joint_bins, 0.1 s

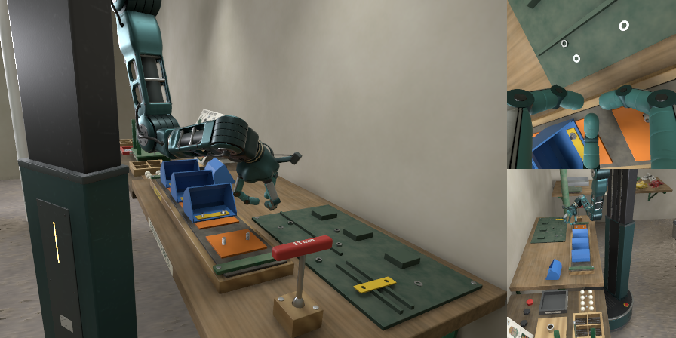R joints 104 9 96 64 -106 98, 144 -350 952, 37 -3 -93, -93 5 -37, 22, tips 0 -19 136, 16 9 137, -17 10 137. Torso joints 805. Base. Camera -544 -682 1242, 85 45 -26, 48 -88 4

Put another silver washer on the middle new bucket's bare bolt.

115 143 107 109 134 124 38 128 128 128 128 128 128 128 128 128 128 128 128 128
